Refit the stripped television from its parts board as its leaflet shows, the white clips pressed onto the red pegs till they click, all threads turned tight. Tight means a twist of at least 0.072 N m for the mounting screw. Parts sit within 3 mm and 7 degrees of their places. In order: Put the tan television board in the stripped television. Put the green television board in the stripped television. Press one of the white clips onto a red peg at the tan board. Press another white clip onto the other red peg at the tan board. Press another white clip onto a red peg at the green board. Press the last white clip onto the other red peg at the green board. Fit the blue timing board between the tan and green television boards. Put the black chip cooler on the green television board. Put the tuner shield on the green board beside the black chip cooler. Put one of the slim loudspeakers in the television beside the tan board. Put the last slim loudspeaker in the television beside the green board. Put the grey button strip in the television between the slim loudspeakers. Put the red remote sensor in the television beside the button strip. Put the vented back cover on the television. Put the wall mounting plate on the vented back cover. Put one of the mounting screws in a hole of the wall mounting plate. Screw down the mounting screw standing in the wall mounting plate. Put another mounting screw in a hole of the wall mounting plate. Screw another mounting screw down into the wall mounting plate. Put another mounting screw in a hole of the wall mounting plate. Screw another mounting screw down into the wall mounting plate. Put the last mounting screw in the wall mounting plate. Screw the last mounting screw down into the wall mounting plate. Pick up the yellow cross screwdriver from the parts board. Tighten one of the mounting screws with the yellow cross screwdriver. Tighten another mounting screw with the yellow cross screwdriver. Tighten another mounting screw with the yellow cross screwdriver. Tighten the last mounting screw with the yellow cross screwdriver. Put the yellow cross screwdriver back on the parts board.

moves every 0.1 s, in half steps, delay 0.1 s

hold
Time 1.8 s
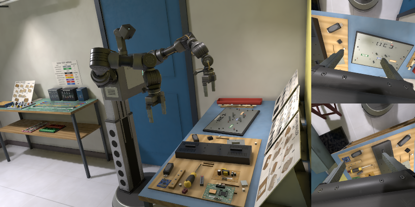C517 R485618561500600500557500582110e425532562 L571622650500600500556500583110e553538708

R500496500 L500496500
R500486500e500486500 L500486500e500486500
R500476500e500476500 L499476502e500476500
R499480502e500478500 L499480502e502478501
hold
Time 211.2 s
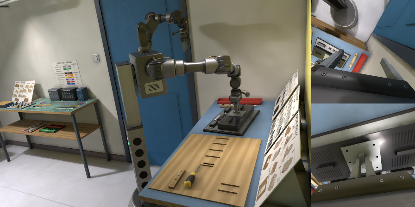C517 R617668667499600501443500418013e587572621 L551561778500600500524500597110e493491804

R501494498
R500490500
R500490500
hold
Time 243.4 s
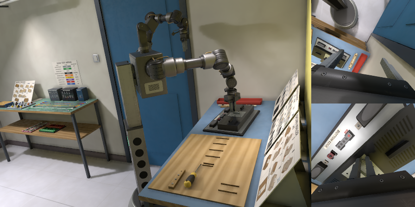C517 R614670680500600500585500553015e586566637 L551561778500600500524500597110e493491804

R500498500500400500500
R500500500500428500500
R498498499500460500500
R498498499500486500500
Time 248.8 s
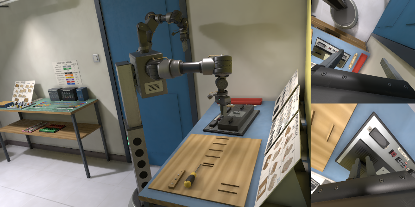C517 R587659638500600500463500593017e579566586 L551561778500600500524500597110e493491804

R448500382500482500500e428494389
R456500379500484500503e417494389
R461500377499484502500e407498396
R462500373499482502500e395502399
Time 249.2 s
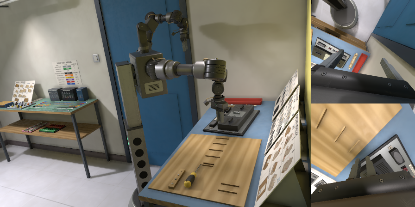C517 R576659613500600501452500588017e564566563 L551561778500600500524500597110e493491804

R461500377500482500500e389504409
R454500378498482499500
R443500383498482499500
R435500388498484499500
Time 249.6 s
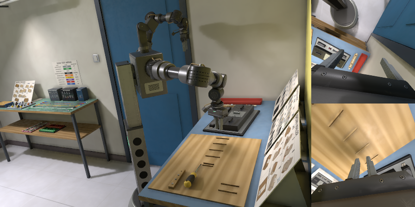C517 R567659588500600500441500580020e540566543 L551561778500600500524500597110e493491804

R426500393500484500500
R421500399500482500500
R412500404500482500500
R407500411497482501500e367484485 Le501500498
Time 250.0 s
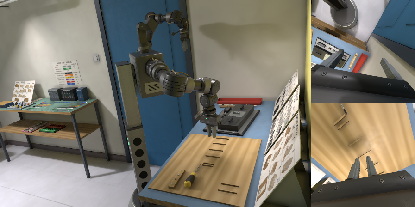C517 R551659566500600501431500573020e510569532 L551561778500600500524500597110e493491804

R400500418497482501500e374460494 Le501500498
R396498423497482501500e375456503
R397498426500484500500e371470513
R396500421500484500500
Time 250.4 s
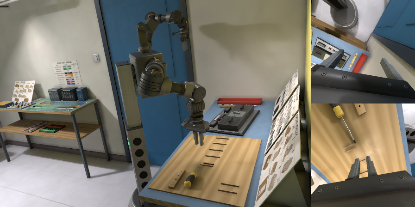C517 R531659549500600500423500563020e483564530 L551561778500600500524500597110e493492804

R403500416500482500500
R408502409498482499500
R416506406500482500500e426488525
R425514410500484500500e448498519
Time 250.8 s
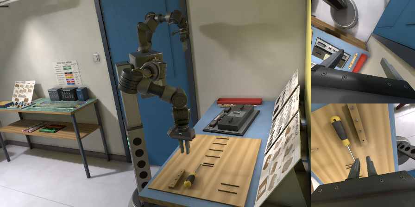C517 R510660532500600500415500553020e461559536 L551561778500600500524500597110e493491804

R445538431500488500500e475514509
R467562455498492499500e498530499
R487564479e509536495
R496550494e510530496
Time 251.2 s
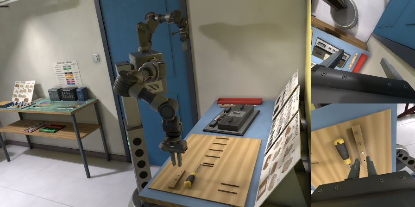C517 R500669519500600501412500547020e455562538 L551561778500600500524500597110e493491804

R499530502e508518497
R501512503e504508500
R499502502e500504500
hold
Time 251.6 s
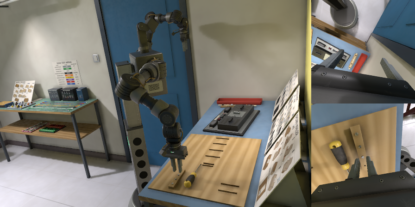C517 R500674519500600500412500547020e456566537 L551561778500600500524500597110e493491804

hold
hold
hold
hold
hold
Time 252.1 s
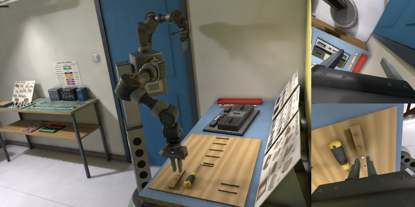C517 R500674519500600500412500547020e456566537 L551561778500600500524500597110e493491804

hold
R501512498500500500497
R503524497
R503528497
R501522498
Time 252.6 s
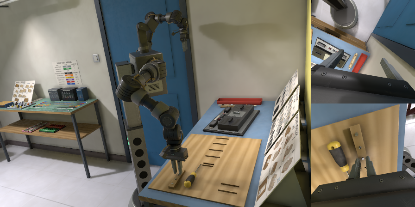C517 R500677518500600500412500547017e457568537 L551561778500600500524500597110e493491804

R500512500
hold
R499500502
R499500502499500502483
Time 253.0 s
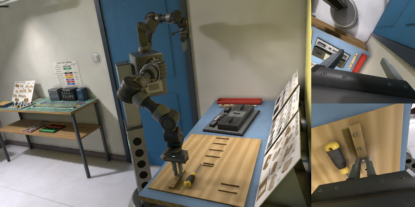C517 R500680518500600500412500547017e458569536 L551561778500600500524500597110e493491804

R500500500
R501500498500500500500
hold
hold
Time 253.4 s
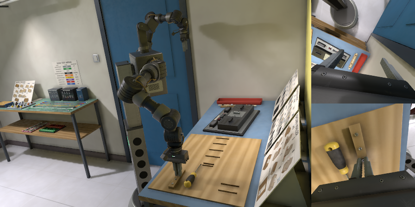C517 R500680518500600500412500547008e458569536 L551561778500600500524500597110e493491804

hold
R500478500
R499452502
R504418506500494500500e479450508
R515400515500486500500e481444509
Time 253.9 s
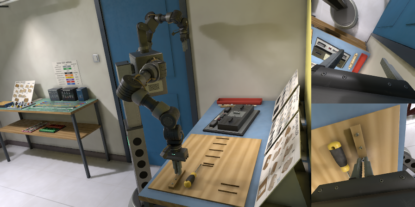C517 R500675518500600500412500547008e457566537 L551561778500600500524500597110e493491804

R543416538500460500500
R569450562502436501500
R587480576501420503500
R591496578502418501500e577506476
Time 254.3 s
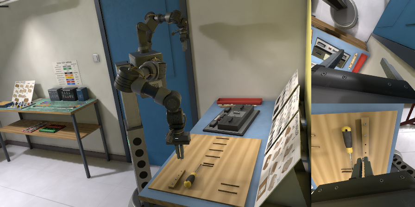C517 R508659525500600499402500522008e458556537 L551561778500600500524500597110e493491804

R592500580502416501500e582514476
R588500579500416500500e589520479
R588498581500416500500
R588500581501418498500
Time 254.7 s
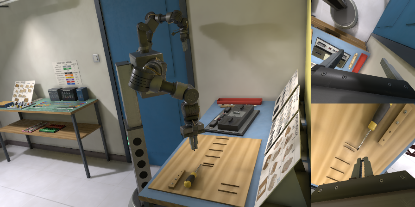C517 R527658541499600500407499463008e476558532 L551561778500600500524500597110e493491804

R589500583500416500500
R585502582500418500500
R583500585502416501500
R578500587500418500500
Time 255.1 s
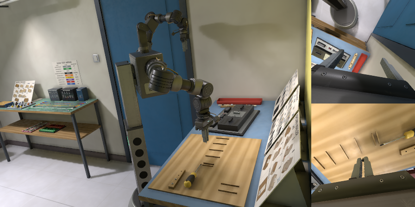C517 R543658556500600499438499421008e499563530 L551561778500600500524500597110e493492804

R578500592500418500500
R576500593500418500500
R576498593500416500500
R573500594501416498500e614516553
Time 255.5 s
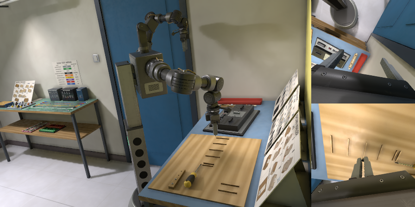C517 R561658576500600500500500400008e523570535 L551561778500600500524500597110e493492804

R570500595501418498500e616500564
R570498595501418498500e613484572
R568498596500418500500e608470578
R568498596500418500500e600470586
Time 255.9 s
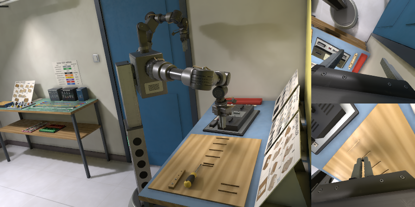C517 R577658596500600500557500418008e547571548 L551561778500600500524500597110e493491804

R570498595500418500500e590482590
R568500596500416500500e580494593
R568500596501416498500e569498592
R569500599501416498500e568494596
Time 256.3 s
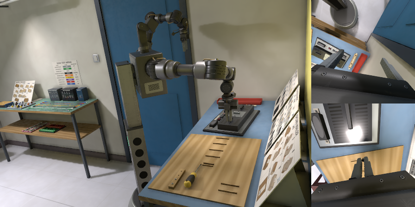C517 R591658616500600499593500464008e567566566 L551561778500600500524500597110e493491804

R568500596501418498500e558490599
R568500596500418500500
R568500596500416500500
R568502596501418498500
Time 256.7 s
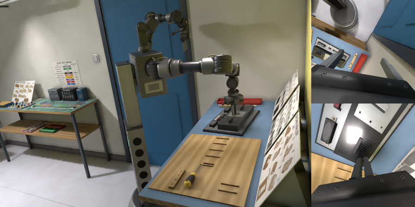C517 R606658635500600500597500523008e579565587 L551561778500600500524500597110e493491804

R558516583501430498500
R546532565501444498500
R526536535501466498500
R509528510
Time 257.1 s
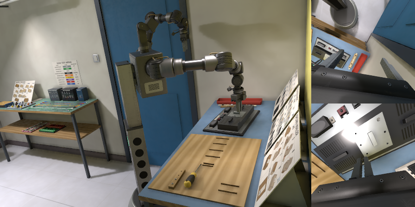C517 R618662653500600500574500567008e585566609 L551561778500600500524500597110e493491804

R501514498
R498506495
R499502497
hold
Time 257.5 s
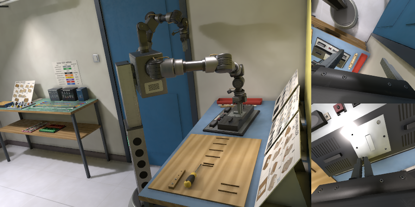C517 R619665654501600500570499572008e586568611 L551561778500600500524500597110e493491804

R499500502499500502500
hold
hold
hold
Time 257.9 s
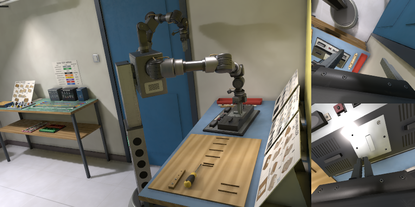C517 R619666654500600500570500572008e586568612 L551561778500600500524500597110e493491804

R501500498502500501500
R501500498503500503500
R501502498505500504500
R500504500
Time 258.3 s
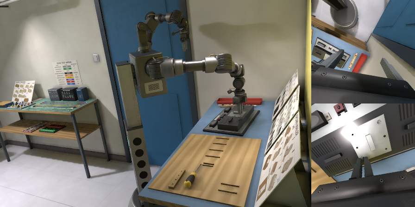C517 R619666654499600501570500572008e586568611 L551561778500600500524500597110e493491804

R500506500
R499508502
R500508500
R500508500
